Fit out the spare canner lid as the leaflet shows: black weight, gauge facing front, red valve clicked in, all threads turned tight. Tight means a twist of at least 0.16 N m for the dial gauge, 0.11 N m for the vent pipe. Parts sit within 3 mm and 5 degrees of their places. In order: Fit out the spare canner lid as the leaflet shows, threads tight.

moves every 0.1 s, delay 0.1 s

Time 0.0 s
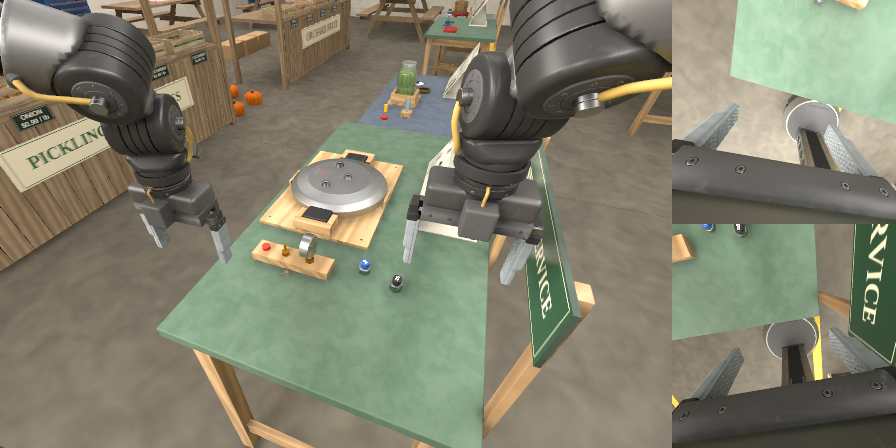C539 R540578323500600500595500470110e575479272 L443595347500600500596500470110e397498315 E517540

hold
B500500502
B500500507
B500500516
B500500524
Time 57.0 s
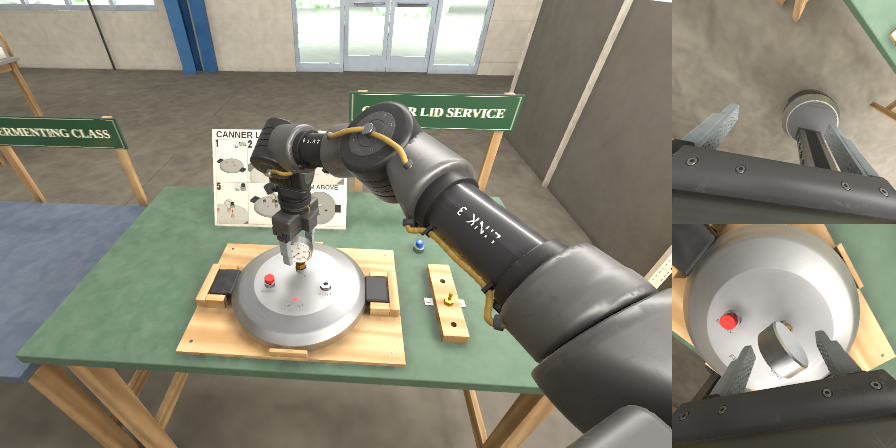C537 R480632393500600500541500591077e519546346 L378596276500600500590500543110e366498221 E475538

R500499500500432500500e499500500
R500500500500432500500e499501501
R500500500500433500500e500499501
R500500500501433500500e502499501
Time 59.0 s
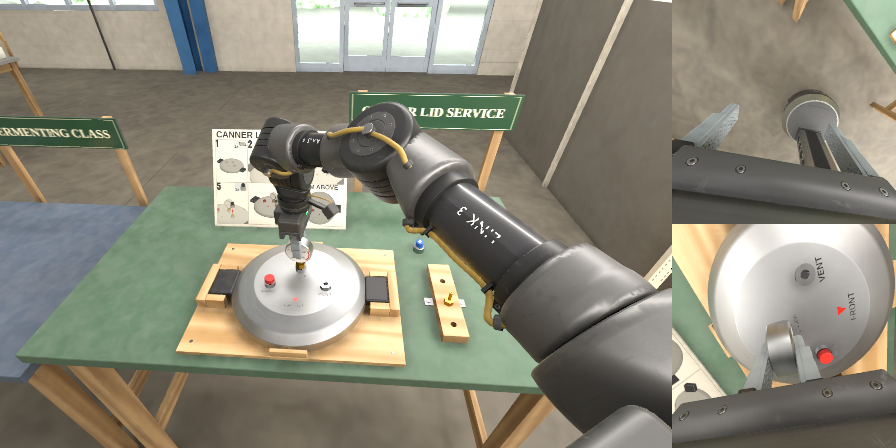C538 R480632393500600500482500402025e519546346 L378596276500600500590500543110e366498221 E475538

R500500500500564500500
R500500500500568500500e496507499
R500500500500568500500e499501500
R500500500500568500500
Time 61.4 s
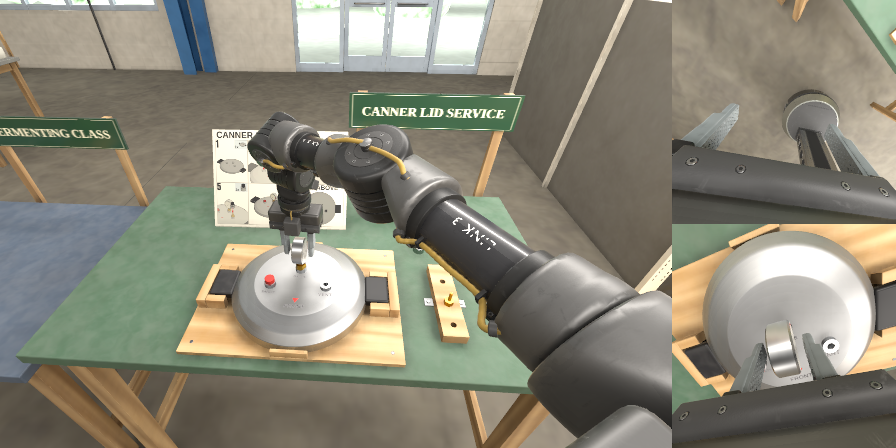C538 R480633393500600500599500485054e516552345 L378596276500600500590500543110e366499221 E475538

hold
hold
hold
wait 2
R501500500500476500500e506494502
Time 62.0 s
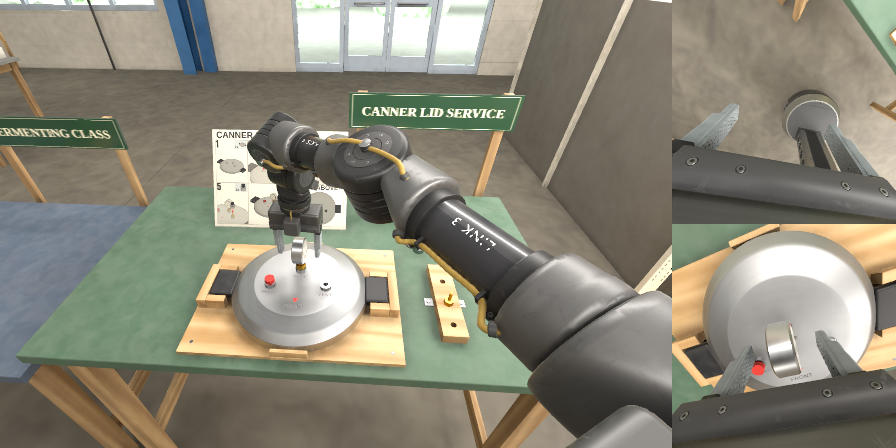C538 R480633393500600500599500485078e516553345 L378596276500600500590500543110e366499221 E475538

R501500500500453500500
R501499500500437500500
R500499500500436500500e505484501
R500500500500435500500
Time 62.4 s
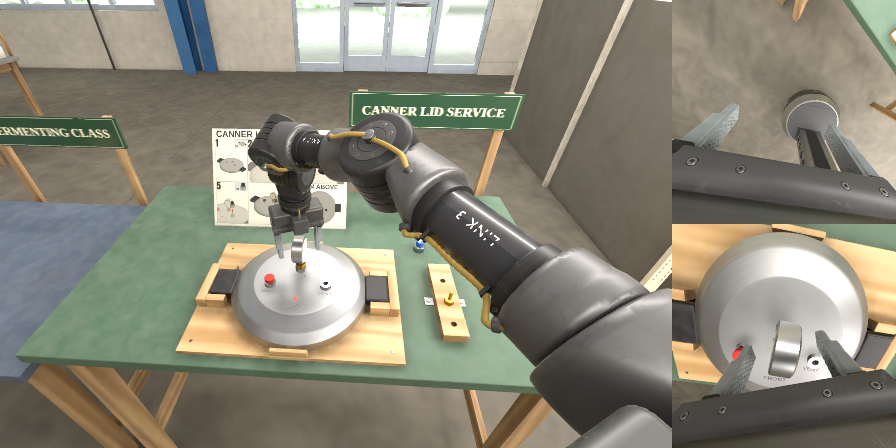C538 R480632393500600500590500543078e518549346 L378595276500600500590500543110e366498220 E475538

R500500500500436500500e501492499
R500500499500436500500e501499500
R500500500500437500500e500502501
R500500500500436500500e499500499
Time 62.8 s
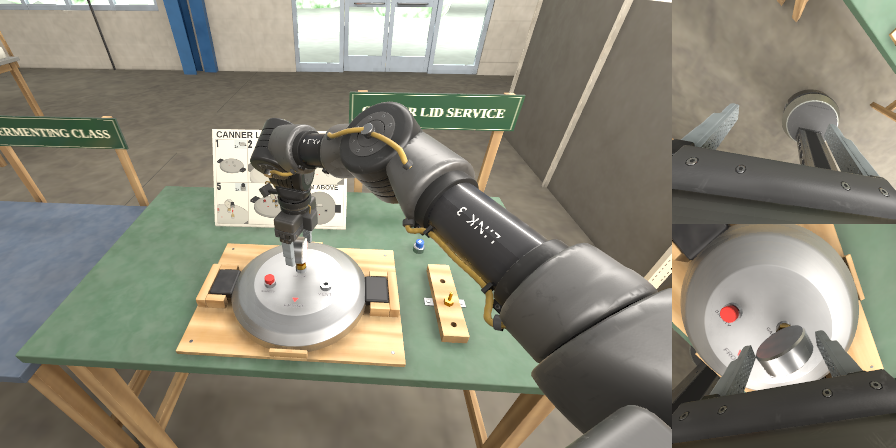C538 R480632393500600500527500596078e519546346 L378596276500600500590500543110e366498221 E475538

R500500500500436500500e499500499
R500499500500436500500e500500501
R500500500500436500490e500500501
R500500500500436500500e500500501
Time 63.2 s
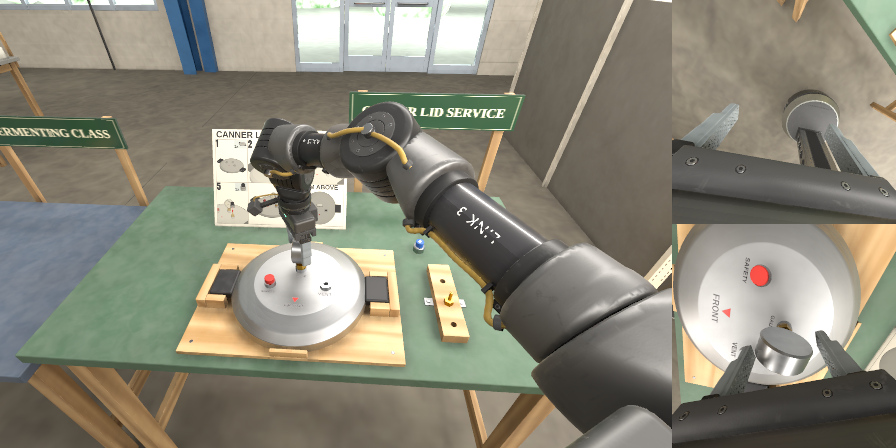C538 R480632393500600500446500584078e519546346 L378596276500600500590500543110e366498220 E475538

R500500500500438500469e500500501
R500500500500450500500
R500500500500465500460e499502500
R500499500500481500460
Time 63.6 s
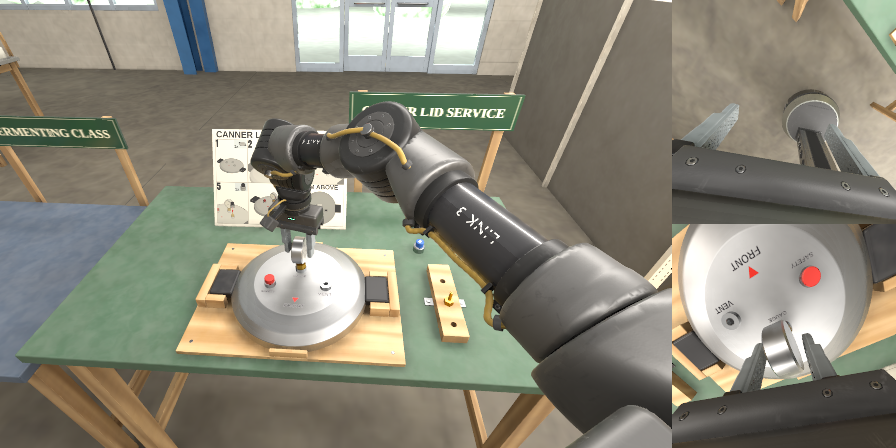C538 R480633393500600500403500526039e519546346 L378596276500600500590500543110e366498220 E475538

R500499500500493500468
R500500500
R500500500500504500500
R500500500500524500500
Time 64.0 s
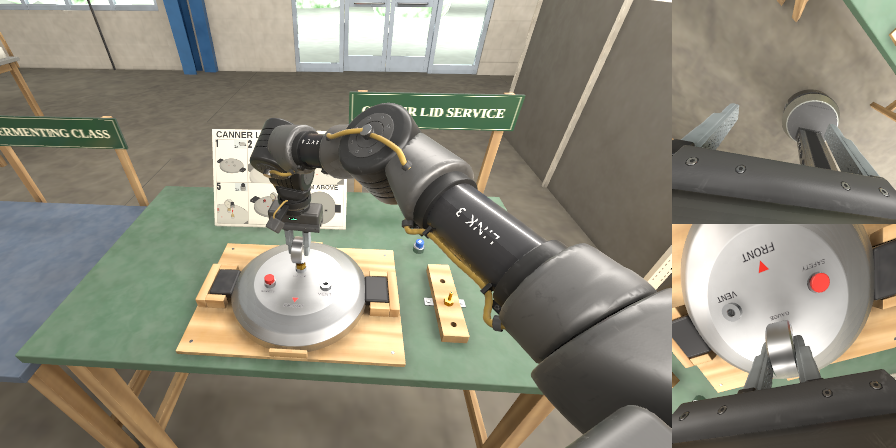C538 R480632393500600500401500515025e518546346 L378596276500600500590500543110e366498220 E475538

R500500500500548500500
R500500500500563500500
R500500500500564500500e498506500
R500500500500552500500
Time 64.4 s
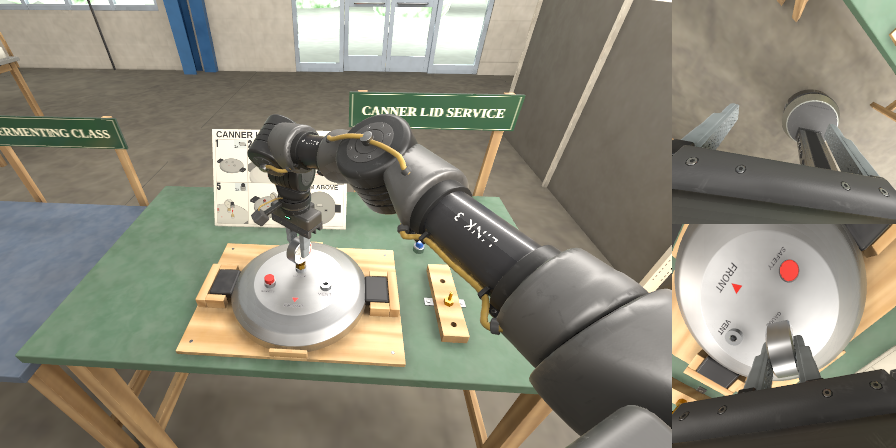C538 R480632393500600500428500569025e517549346 L378596276500600500590500543110e366498220 E475538

R500500500500540500500e501498499
R500500500500535500500
R500500500500536500500e501499501
R500500500500533500500
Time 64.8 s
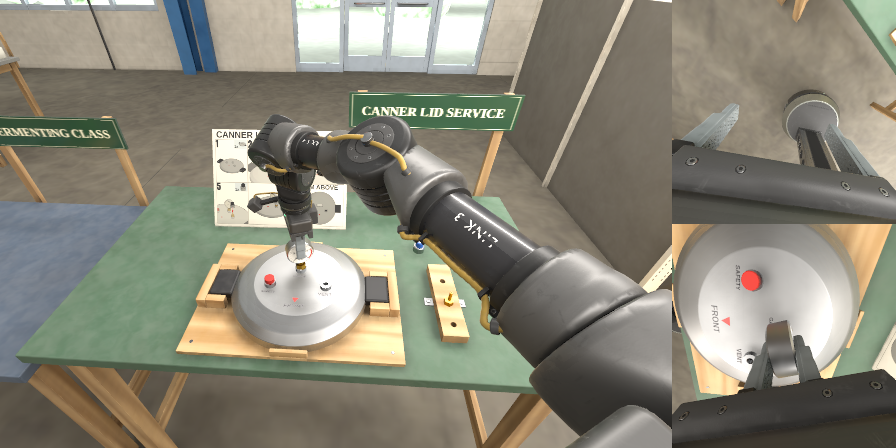C538 R480633393500600500476500597025e517550346 L378596276500600500590500543110e366498221 E475538

R500500500500526500500e501499501
R500500500500516500500
hold
hold
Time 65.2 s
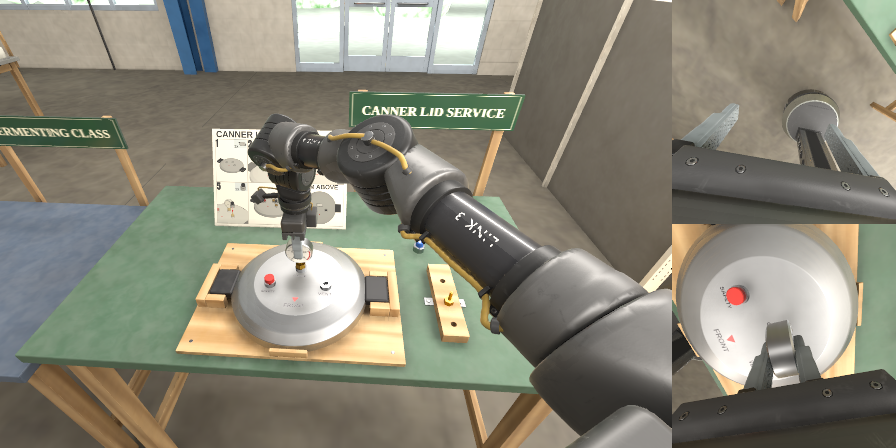C538 R480632393500600500505500600025e518550346 L378596276500600500590500543110e366498220 E475538

hold
R500500500500501500516
hold
hold
hold
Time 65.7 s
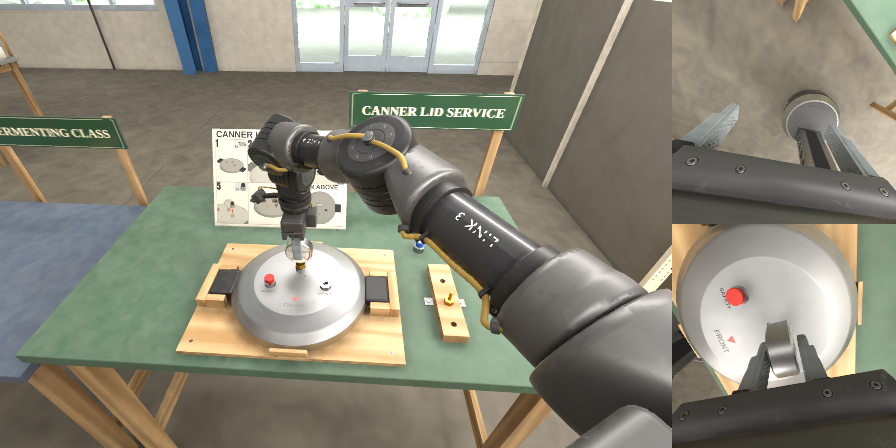C538 R480632393500600500506500600041e518550346 L378596276500600500590500543110e366498220 E475538

R500493500
R500482500
R503469499500496500500
R510461497500489500500e518465504
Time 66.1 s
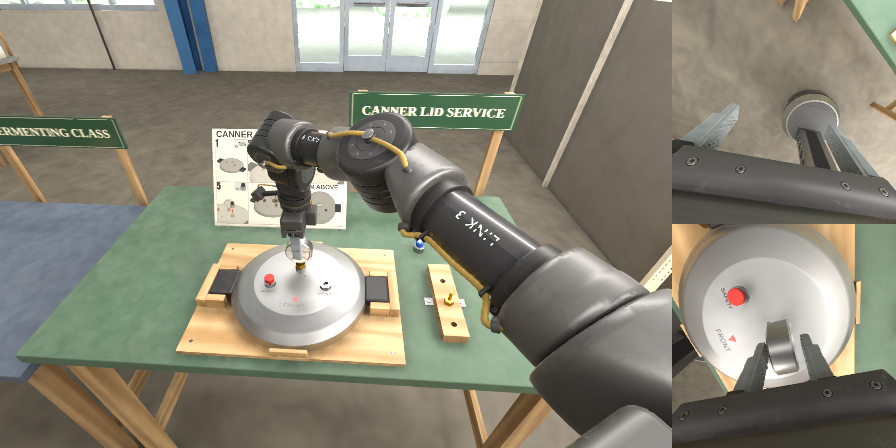C538 R480630393500600500506500600041e518548345 L378596276500600500590500543110e366498220 E475538

R522465496500476500500
R535481494500460500500
R545497491500449500500
R548504491500445500500
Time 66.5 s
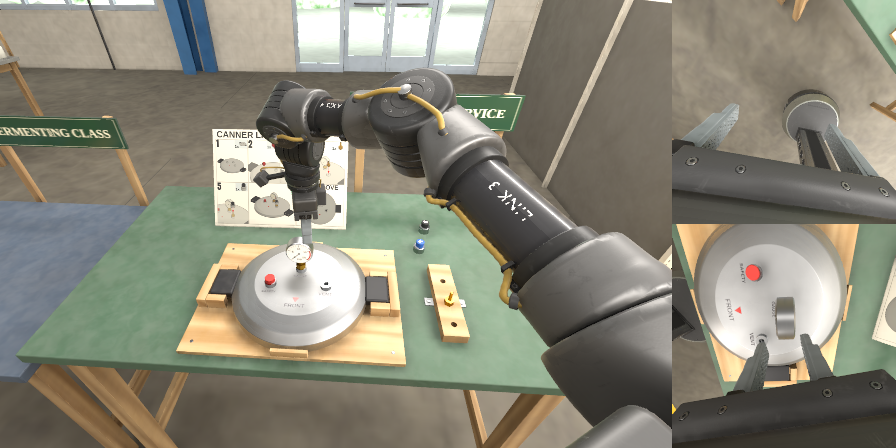C537 R487618392500600500477500597041e530536349 L378596276500600500590500543110e366498221 E475538

R548505491500445500500
R547506490499444500500
R547505489499444500500e548491501
R547505490500444500500e549497500
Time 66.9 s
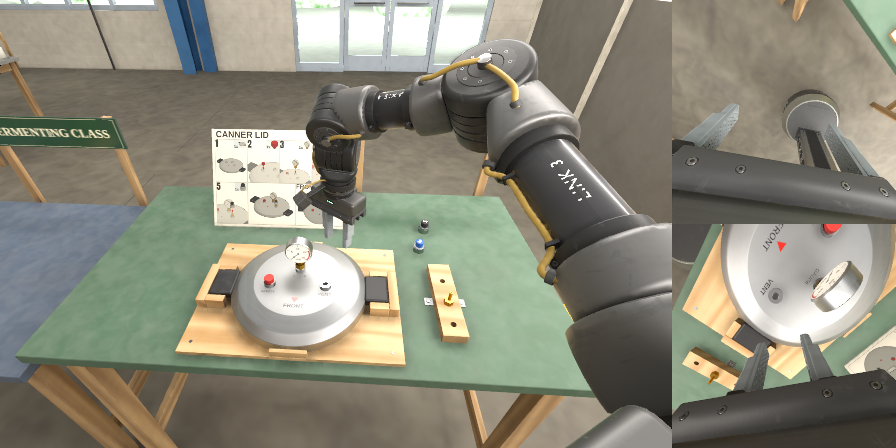C538 R505620388500600500418500557041e551529351 L378596276500600500590500543110e366498220 E475538

R547505490500444500500e549502499
R548506491500444500500e548504497
R547505491500444500500e546504495
R547505491500444500500e546505493
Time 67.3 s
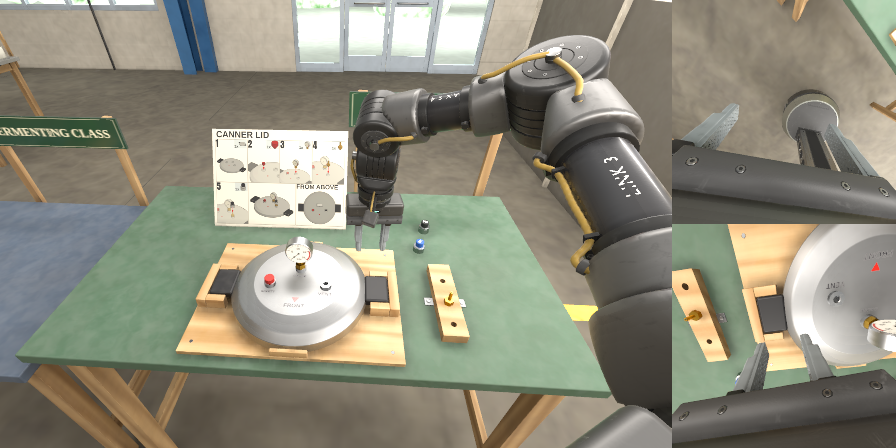C538 R523622385500600500401500487041e569529351 L378596276500600500590500543110e366498220 E475538

R546505490500444499500e543503491
R547505490500444499500e543506489
R548505490500443500500e542505487
R548505490499444500500e543507485
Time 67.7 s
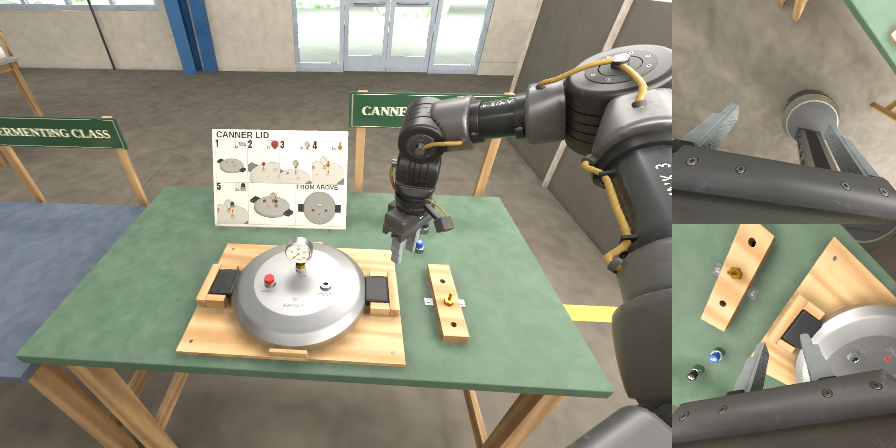C538 R541624381500600501436500423041e587531348 L378596276500600500590500543110e366498220 E475538

R547505490500445500500e541509484
R546506491500445500500
R542510492500449500500
R535518493500458499500e526514488
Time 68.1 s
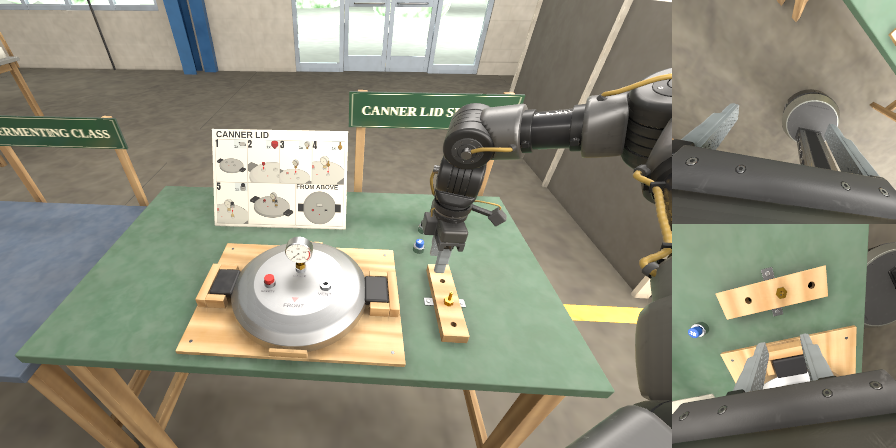C538 R559626378500600500504500400041e603534342 L378596276500600500590500543110e366498220 E475538

R524525494500471499500e516519494
R512527497
R503521500
R499511501500500500500
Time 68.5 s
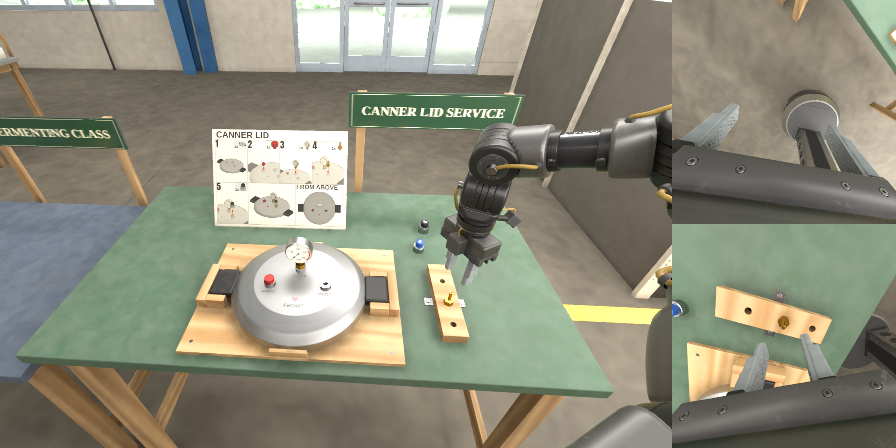C538 R569635376500600500545500411041e610541339 L378596276500600500590500543110e366498220 E475538

R499503500
hold
hold
R501509500e500508501
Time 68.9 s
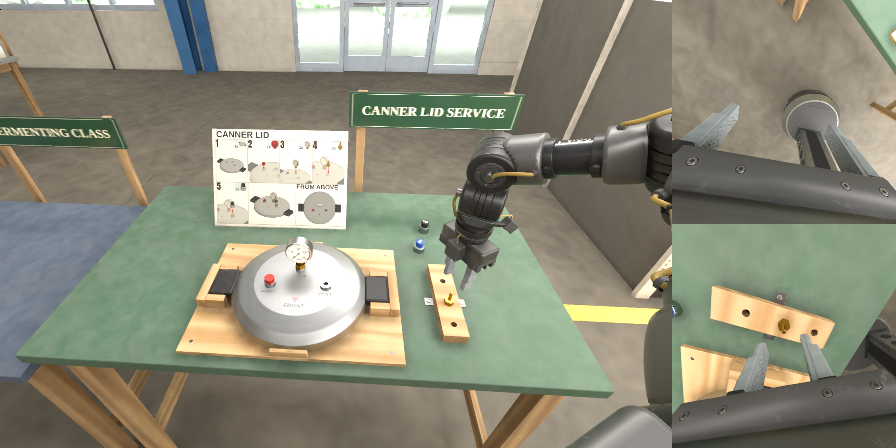C538 R569637376500600500545500411041e610541339 L378596276500600500590500543110e366498220 E475538

R500519500e501517502
R500530500
R500534500500500500492
R500532500
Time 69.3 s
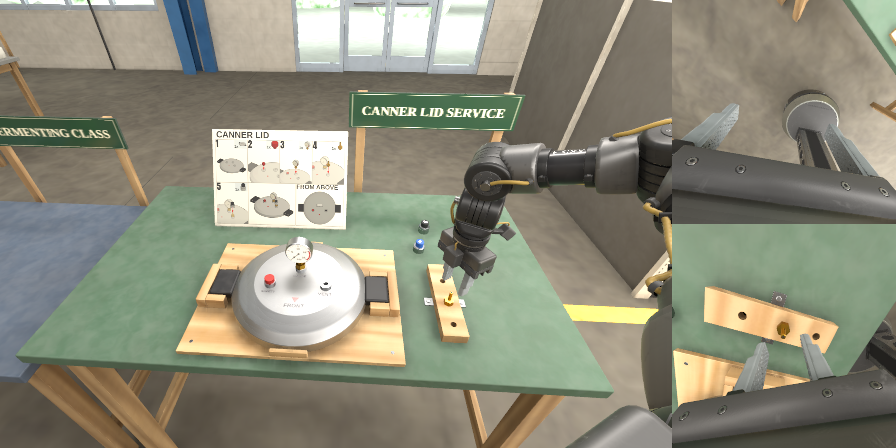C538 R569643376500600500545500411041e610546340 L378596276500600500590500543110e366498221 E475538

R500525500
R500518500
R501514499
R500508500
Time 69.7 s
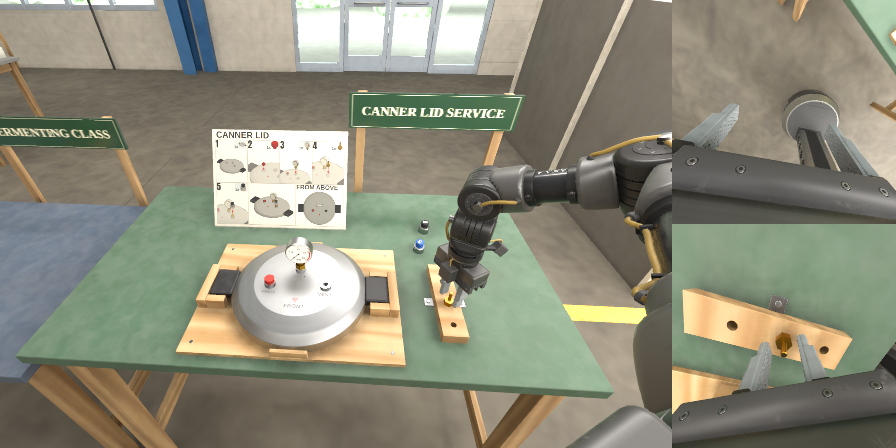C538 R569655376500600500545500411033e607552342 L378596276500600500590500543110e366499221 E475538

hold
hold
R500500499500500500466
hold
hold
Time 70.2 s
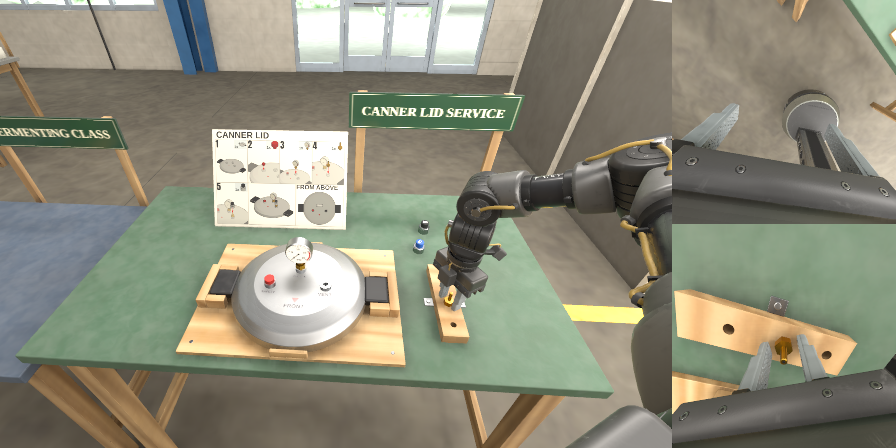C538 R569656376500600500545500411033e607553342 L378596276500600500590500543110e366498221 E475538

R500500500
hold
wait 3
R500492500
R500483500
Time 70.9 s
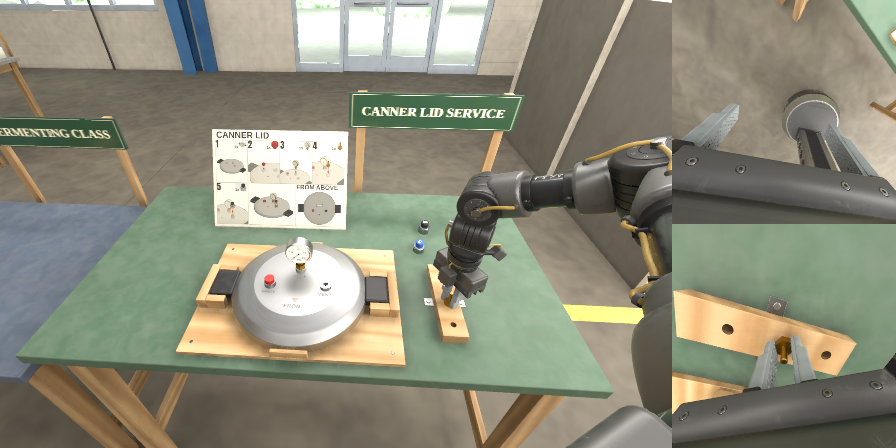C538 R569656376500600500545500411019e607553342 L378596276500600500590500543110e366499221 E475538

R500472500
R497466500
R485458501
R469456502e484475507
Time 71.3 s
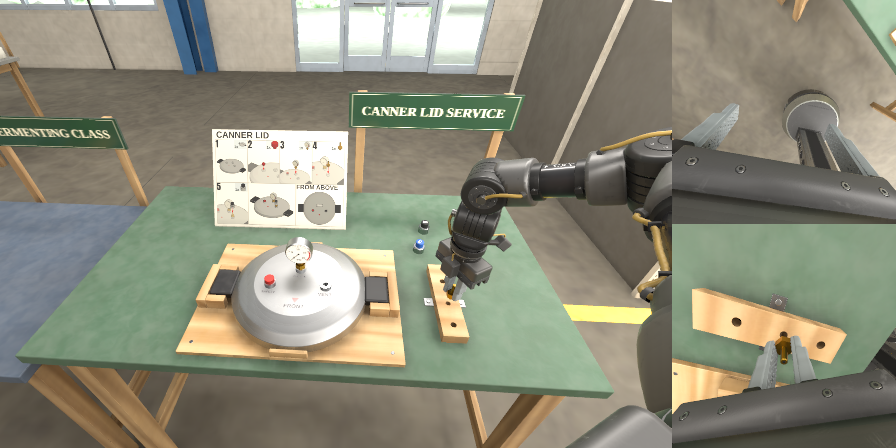C538 R569647376500600500545500411019e609549340 L378596276500600500590500543110e366498221 E475538

R451460503500501500500e470475514
R440470503e458481519
R433483503500502500500e447488522
R431493504499502500500
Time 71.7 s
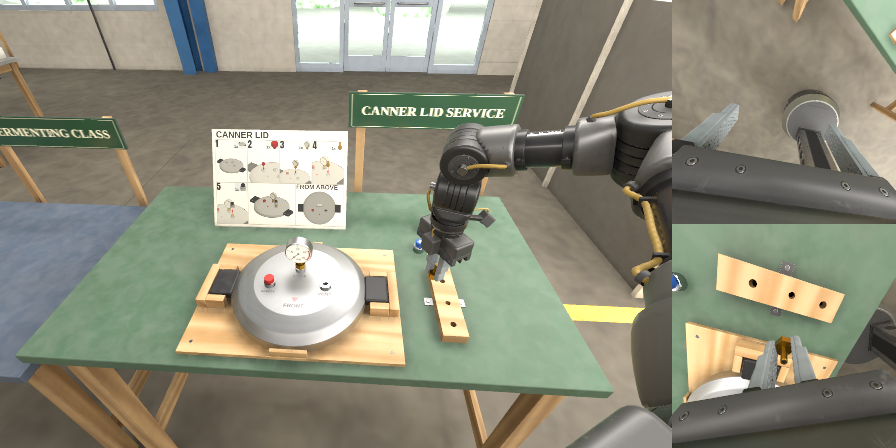C538 R553632377500600500544500410019e600540345 L378596276500600500590500543110e366498221 E475538

R430498504500502500500
R430499504500502500500
R431499503
R433500503500502501500
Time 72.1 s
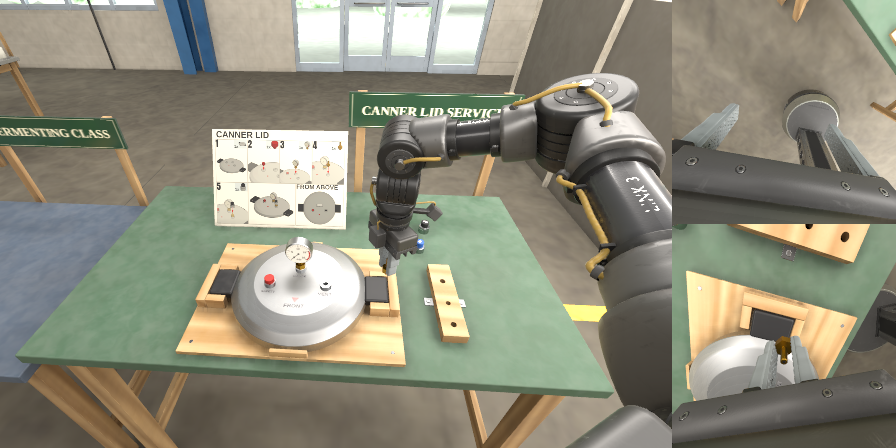C538 R527630378501600500541500409019e577538352 L378596276500600500590500543110e366498220 E475538

R441502502
R450503503
R461504502
R472505502
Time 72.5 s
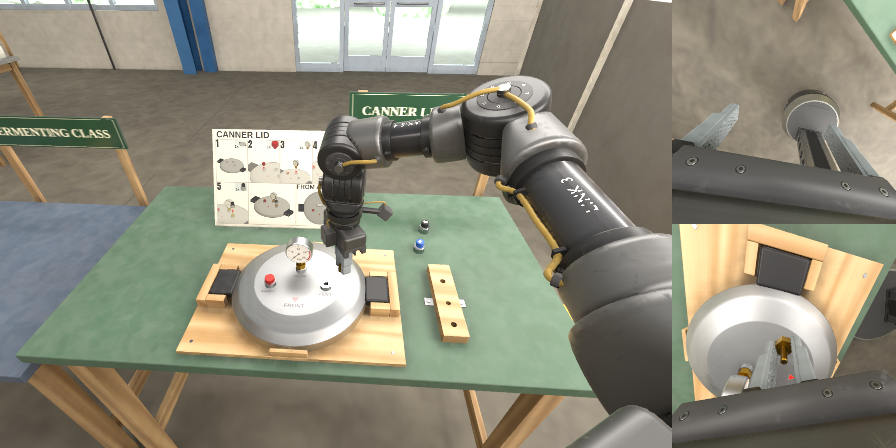C538 R504631379500600499540499408019e555540354 L378596276500600500590500543110e366498220 E475538

R484504500
hold
hold
hold
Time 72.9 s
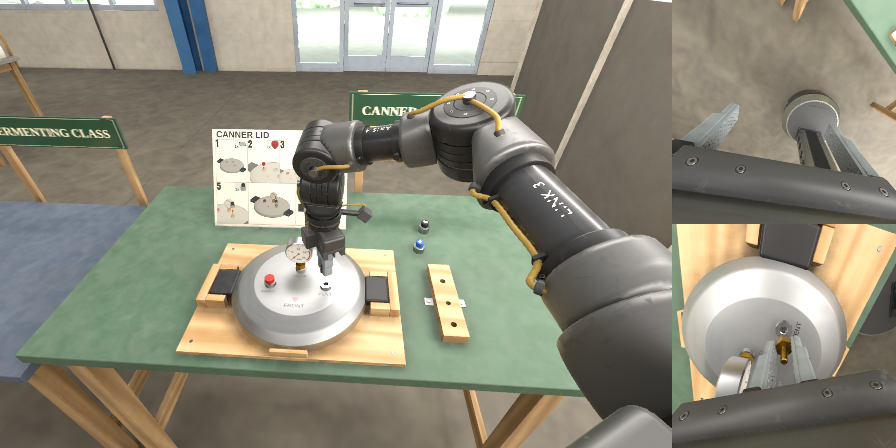C538 R496632379500600500540500408019e547542354 L378596276500600500590500543110e366498220 E475538

hold
hold
R501510500
R501519500
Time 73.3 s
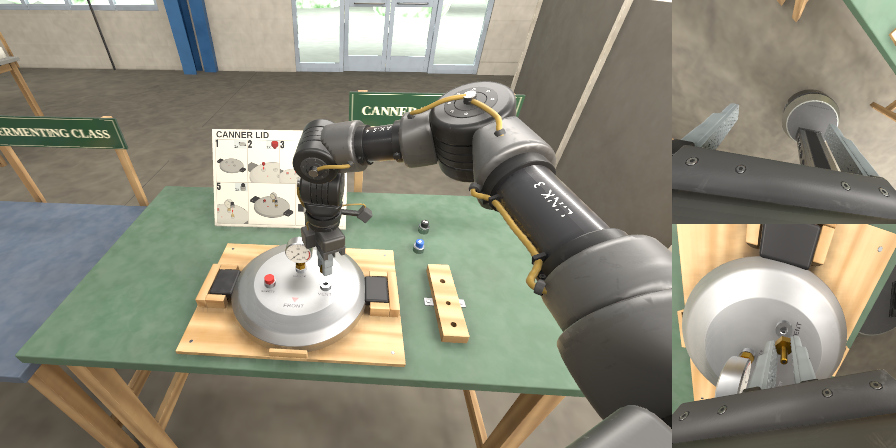C538 R496633379500600500540500408019e547542354 L378596276500600500590500543110e366498220 E475538

R502523500
R501518501
R500513500
R499509499
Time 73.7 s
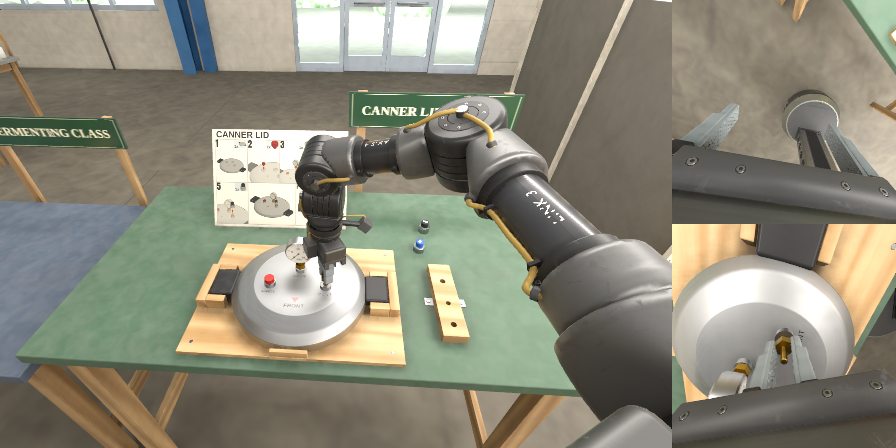C538 R496641379500600500540500408019e546547354 L378596276500600500590500543110e366498220 E475538

R500505499
R500502500500502500500
R500502500500508500500
R500501500500514500500
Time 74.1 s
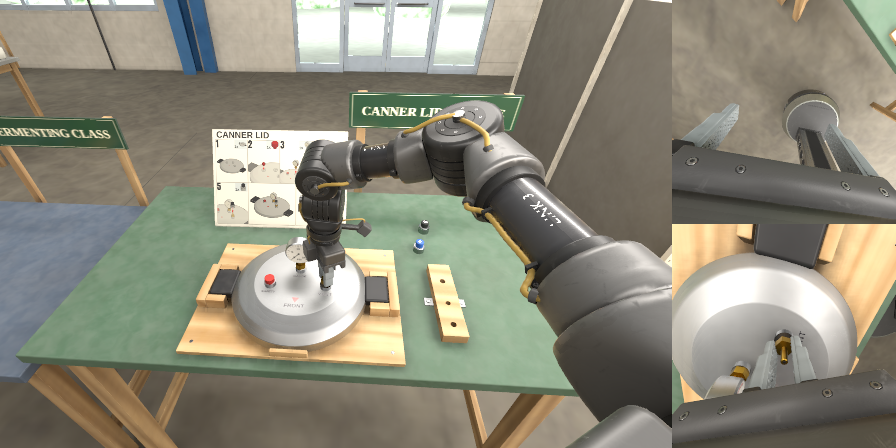C537 R496641380500600500538500408019e546548354 L378596276500600500590500543110e366498221 E475538

R500500500500512500500
R500498500
hold
hold
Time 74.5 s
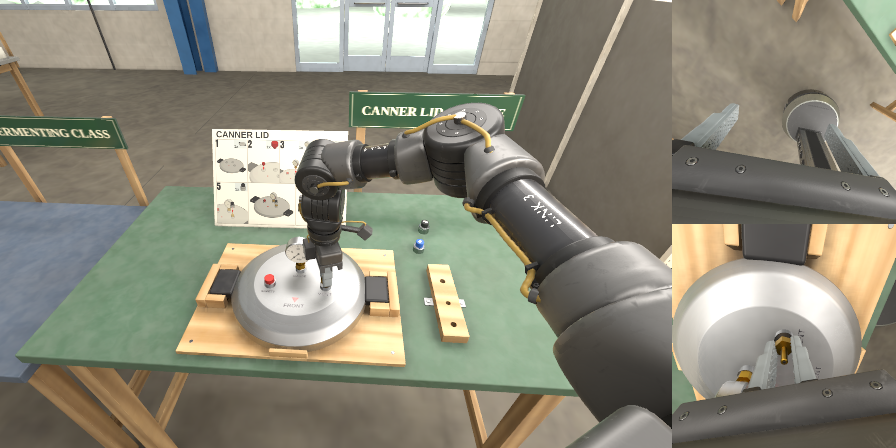C538 R496641379500600500527500404019e546548354 L378596276500600500590500543110e366498220 E475538

hold
R500499500500525500500
R500500500500550500500e500502500
R500500500500566500500
R500500500500567500500e500499500
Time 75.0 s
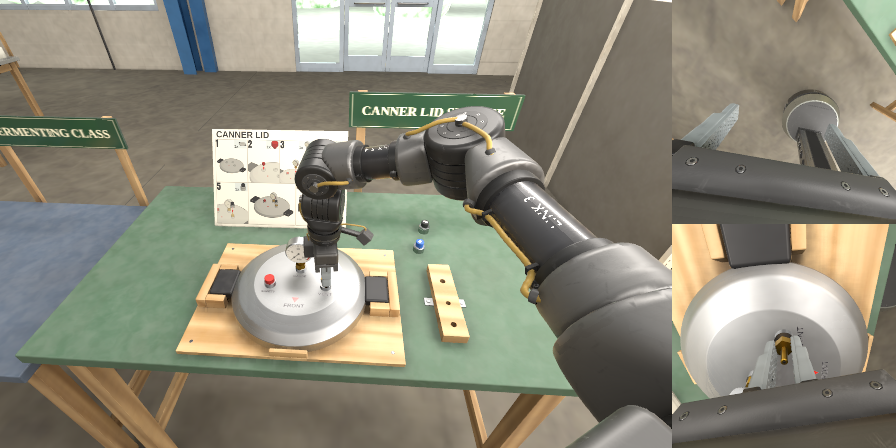C538 R496641379500600500497500400019e547549354 L378596276500600500590500543110e366498220 E475538

R500500500500568500500
R500500501500568500500e500499500
R500500501500568500500e500500500
R501500501500568500500e500497500
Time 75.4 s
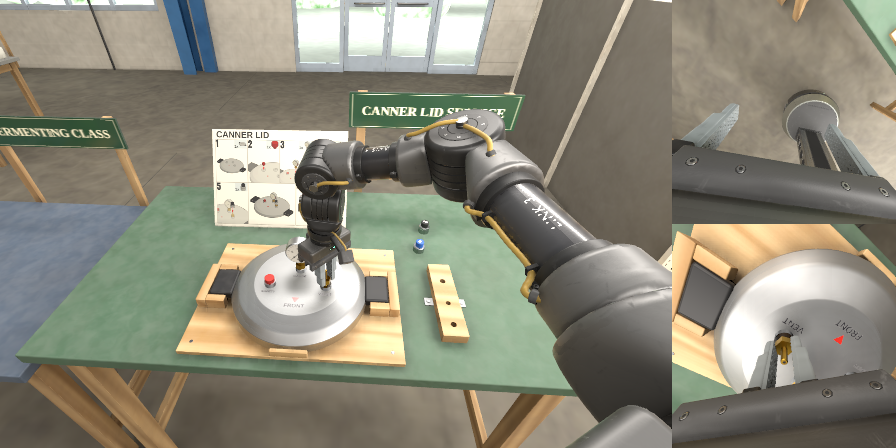C537 R496641379500600500420500440019e547550354 L378596276500600500590500543110e366498220 E475538

R501500501500568500500e499498499
R501500501500567500500e501500500
R501500501500568500500e500499500
R501500501500569500500e500498500
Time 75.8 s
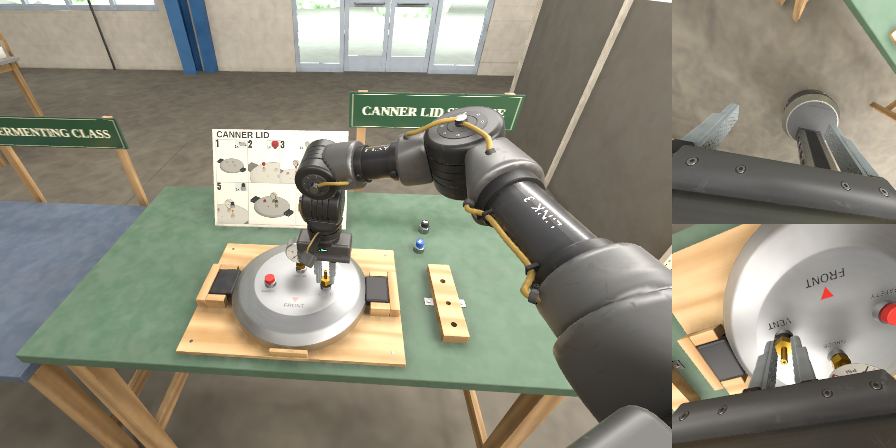C537 R496641379500600500403500524019e547549354 L378596276500600500590500543110e366498220 E475538

R501500501500569500500
R502500501500568500500e501499500
R502500501500568500500
R502500501500568500500e500497500
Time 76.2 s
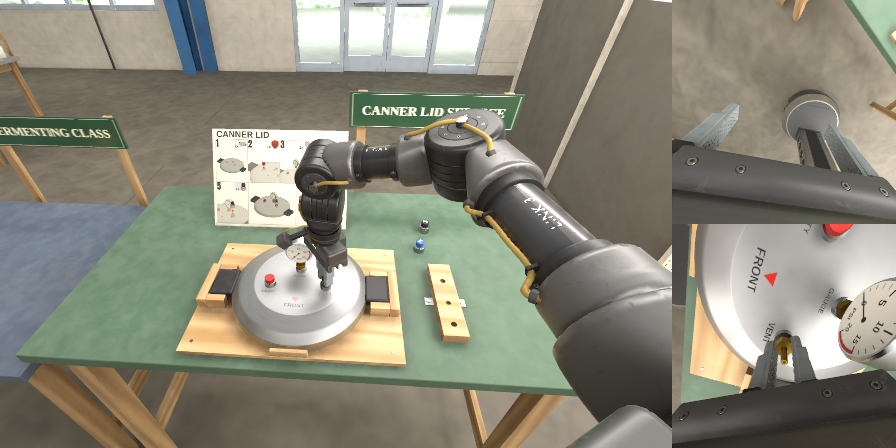C538 R496641379500600500458500591019e547550354 L378596276500600500590500543110e366498220 E475538

R502500500500568500500e500500499
R502500500500569500500e499499500 Le501501499
R502500500500568500500e501500500
R502500500500567500500
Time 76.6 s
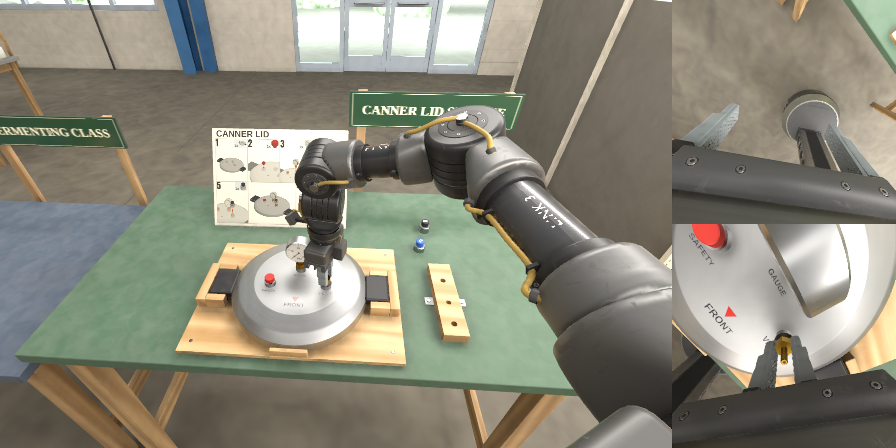C538 R496640379500600500545500589019e547549354 L378595276500600500590500543110e366498220 E475538

R501500500500562500500e500504500
R501500499499552500512
R501500499500532500500
R501500499500514500500
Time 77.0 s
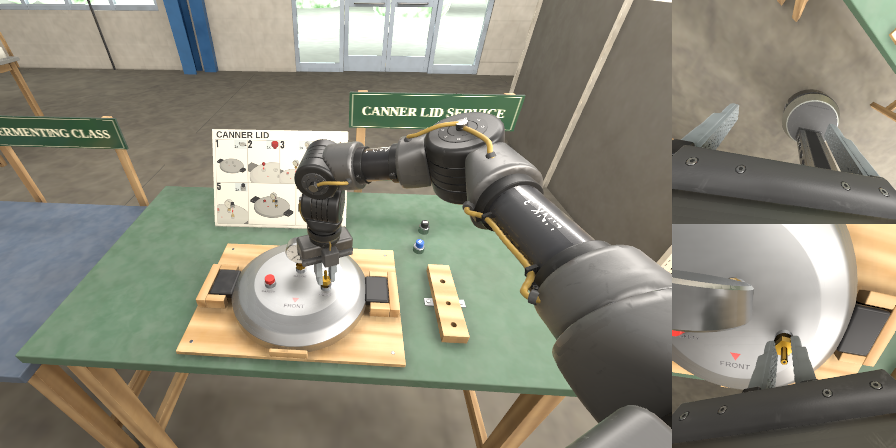C538 R496642379500600500596500528019e547551354 L378596276500600500590500543110e366498221 E475538

hold
R500500499499496500500
R500500500500475500500
R500500500500451500500
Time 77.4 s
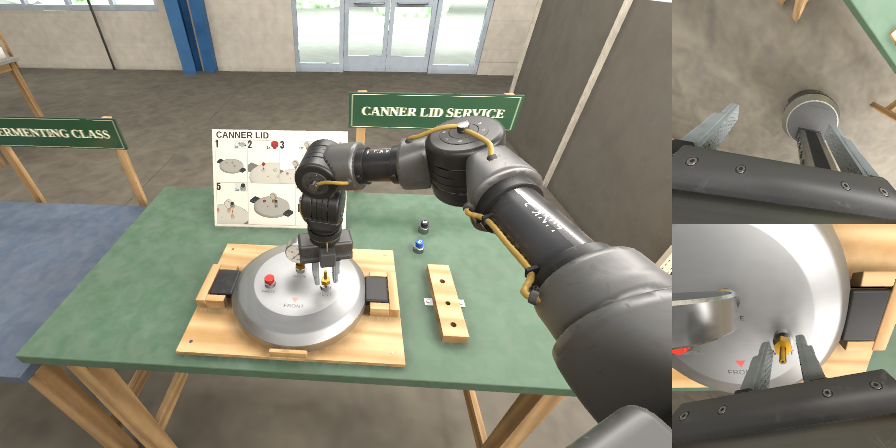C537 R496642379500600500598500519031e547552355 L378596276500600500590500543110e366498221 E475538

R500499500500436500500
R500499500500432500500e494483498
R500500500500432500500
R500500500500432500500
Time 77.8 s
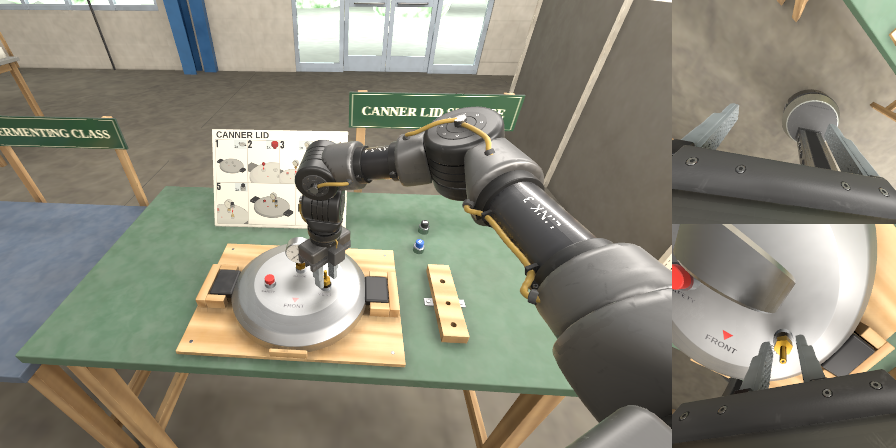C538 R496642379500600500562500578031e546548354 L378596276500600500590500543110e366498220 E475538

R500500499500432500500
R500499500500432500500
R500499500500432500500e497493499
R500499500500432500500e500498500
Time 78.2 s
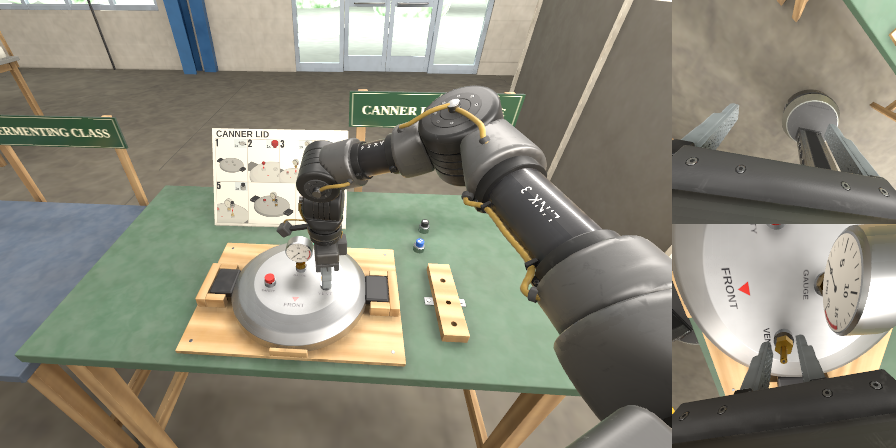C538 R496641379500600500477500597031e544543353 L378595276500600500590500543110e366498220 E475538

R500500500500433500500e500500500
R501501500500432500500e500500500
R500500500500432500500e500500500
R500500500500432500500e500500500
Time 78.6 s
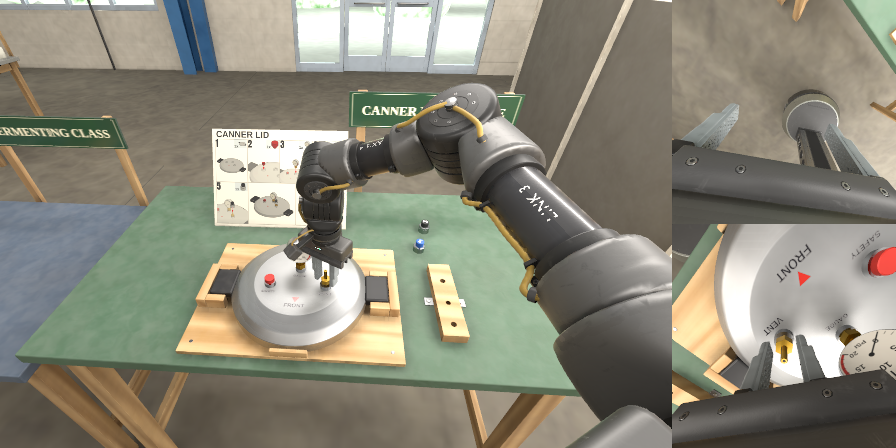C538 R496641379500600500406500533031e544542353 L378596276500600500590500543110e366498220 E475538

R500500500500432500500e500500500
R500499500500431500500e501499500
R500499500500431500500e501499500
R500500500500433500500e501499500
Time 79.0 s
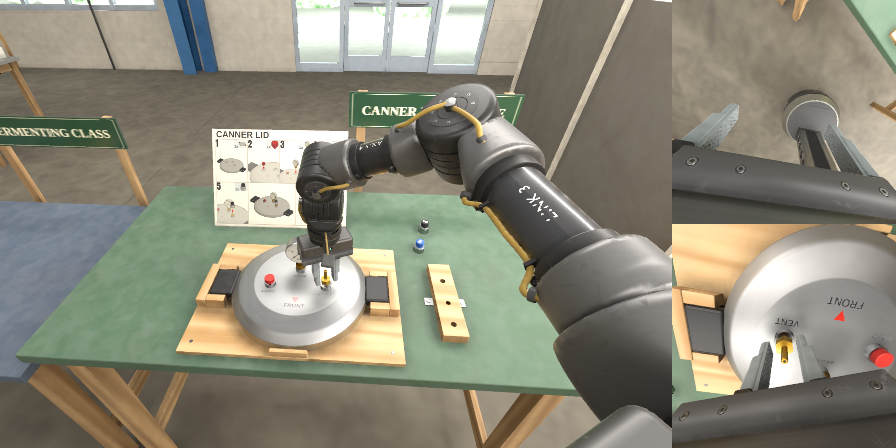C538 R496642379500600500416500446031e544542353 L378596276500600500590500543110e366498220 E475538

R500500500500433500500e500500500
R500500500500432500500e500500500
R500500500500432500500e500500500
R500500500500433500500e501499500
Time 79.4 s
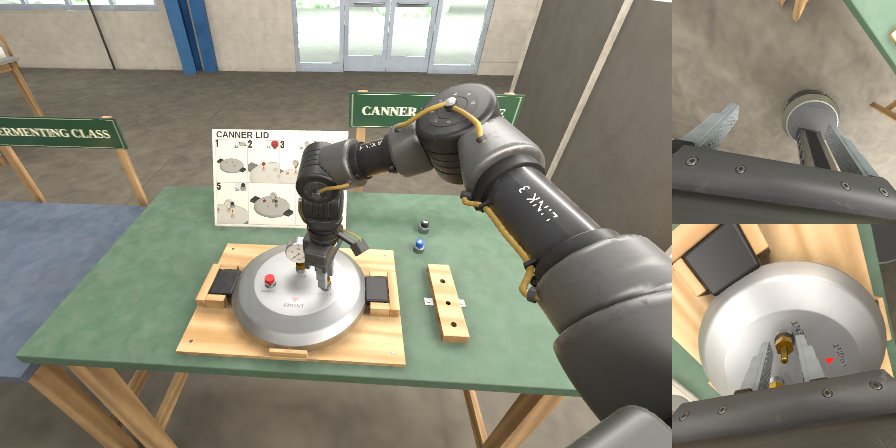C538 R496642379500600500478500403031e543542353 L378596276500600500590500543110e366498220 E475538

R500500500500440500500e503503501
R501500499500450500469
R501500500499470500500
R500500500500487500500
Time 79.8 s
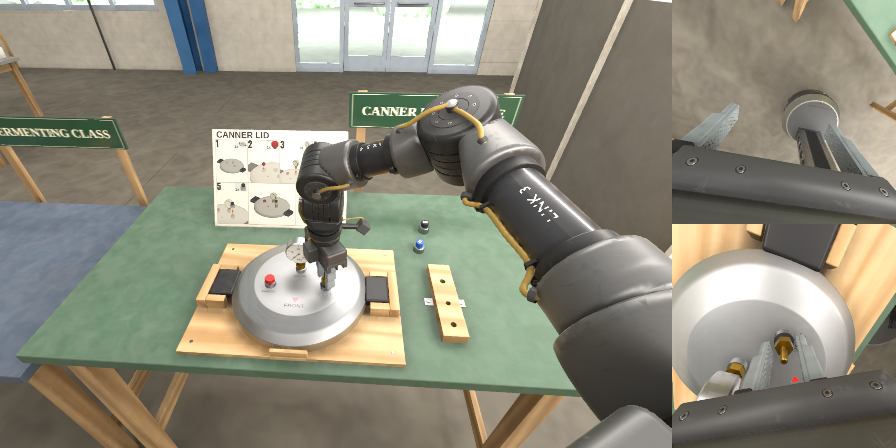C538 R496642379500600500559500419030e544542353 L378596276500600500590500543110e366498221 E475538

hold
R500500499500500500500
hold
R500500499500504500500
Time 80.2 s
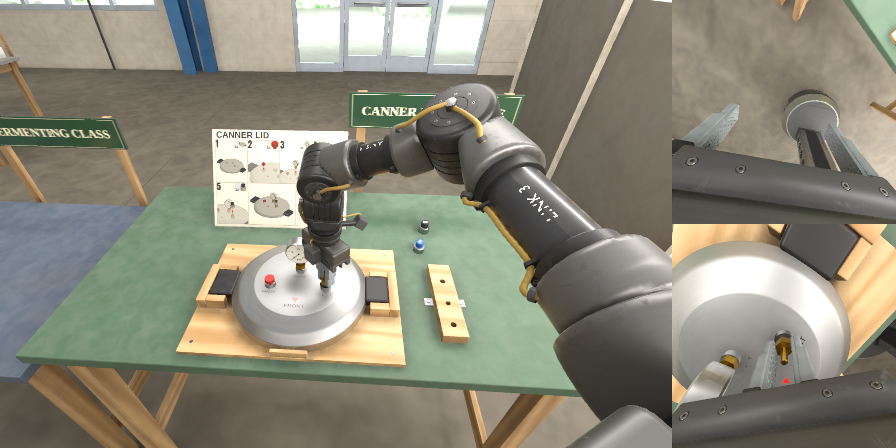C538 R496642379500600500563500423019e544542353 L378596276500600500590500543110e366498220 E475538

R500500499500525500500
R500500499500549500500
R500500499500564500500
R499500500500568500500
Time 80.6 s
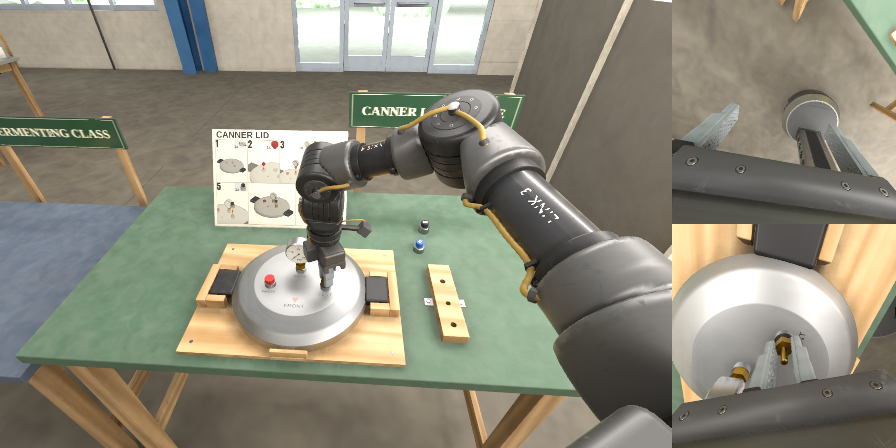C538 R496642379500600500528500404019e545544353 L378596276500600500590500543110e366498220 E475538

R499500500500569501500
R499500500500569501500e505510501
R499500501500568500500
R500500501500568500500e500499500
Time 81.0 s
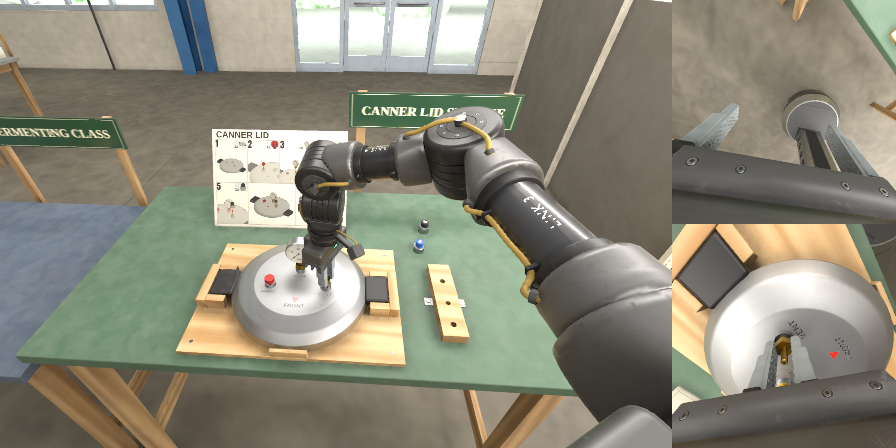C537 R496641379500600500443500418019e546549354 L378595276500600500590500543110e366498220 E475538

R500500501500569500500
R500500501501568500500e500497500
R500500501501568500500e501500500
R500500502501568500500e500499500
